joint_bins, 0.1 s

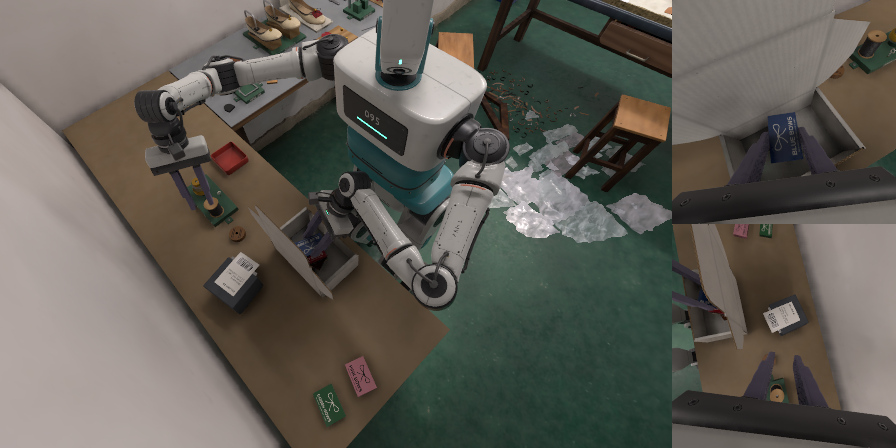R joints 83 40 -57 85 -96 101 -27, 560 -208 273, 19 23 -96, 93 -36 9, 34. L joints 75 25 -93 131 -139 89 86, 397 13 106, 51 -18 -84, -34 -94 0, 54. Torso joints 374. Base. Camera 587 391 990, -28 -37 -88, -73 68 -5

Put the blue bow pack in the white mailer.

128 128 128 128 128 128 128 68 126 128 123 125 122 123 129 101 127 128 128 128
